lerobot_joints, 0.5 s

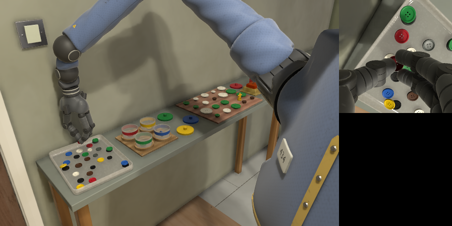R joints -38 135 11 103 -47 25 -27, 714 -563 69, 0 -1 -100, -94 34 0, 0, tips 0 -11 176, 15 9 177, -15 13 178. Torso joints 553. Base. Camera 387 376 612, -2 -90 -44, -100 4 -3
{"j1.pos": -38.4, "j2.pos": 135.2, "j3.pos": 10.7, "j4.pos": 103.1, "j5.pos": -46.9, "j6.pos": 24.6, "j7.pos": -26.9, "grip.pos": 0, "thumb_x.pos": 0.0, "thumb_y.pos": -10.8, "thumb_z.pos": 176.2, "index_x.pos": 15.2, "index_y.pos": 8.8, "index_z.pos": 177.4, "middle_x.pos": -15.2, "middle_y.pos": 13.4, "middle_z.pos": 178.5, "t1.pos": 552.7, "forward.pos": 0.0, "left.pos": 0.0, "turn_left.pos": 0.0}

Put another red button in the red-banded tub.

{"j1.pos": -32.6, "j2.pos": 132.4, "j3.pos": 7.5, "j4.pos": 106.9, "j5.pos": -49.2, "j6.pos": 23.8, "j7.pos": -25.9, "grip.pos": 0, "thumb_x.pos": 0.0, "thumb_y.pos": -7.9, "thumb_z.pos": 175.2, "index_x.pos": 15.2, "index_y.pos": 7.1, "index_z.pos": 176.5, "middle_x.pos": -15.2, "middle_y.pos": 9.0, "middle_z.pos": 176.9, "t1.pos": 552.8, "forward.pos": 0.1, "left.pos": 0.0, "turn_left.pos": 0.0}
